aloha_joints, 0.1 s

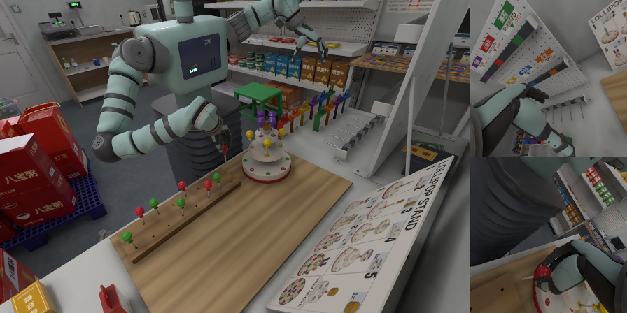R joints 30 47 -30 122 118 -102 -24, 328 -135 134, 8 3 -100, -39 92 0, 19, tips 13 22 104, 18 54 105, 3 54 106. L joints 111 74 -84 130 117 -115 147, 420 201 357, 0 0 -100, -87 -50 0, 81, tips 13 10 103, 18 -89 104, 3 -90 105. Torso joints 295. Base. Camera 838 -525 577, -60 52 -61, 69 72 -7
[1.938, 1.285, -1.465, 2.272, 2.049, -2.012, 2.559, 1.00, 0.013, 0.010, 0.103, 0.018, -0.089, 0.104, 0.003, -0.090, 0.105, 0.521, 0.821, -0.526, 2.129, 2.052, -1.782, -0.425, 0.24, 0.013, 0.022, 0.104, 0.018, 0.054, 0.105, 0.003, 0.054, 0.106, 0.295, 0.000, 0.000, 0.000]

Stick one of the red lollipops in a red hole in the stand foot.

[1.938, 1.286, -1.465, 2.273, 2.049, -2.011, 2.559, 1.00, 0.013, 0.010, 0.103, 0.018, -0.089, 0.104, 0.003, -0.090, 0.105, 0.594, 0.728, -0.606, 2.154, 1.917, -1.728, -0.253, 0.05, 0.013, 0.031, 0.102, 0.018, 0.050, 0.103, 0.003, 0.050, 0.104, 0.295, 0.000, 0.000, 0.000]
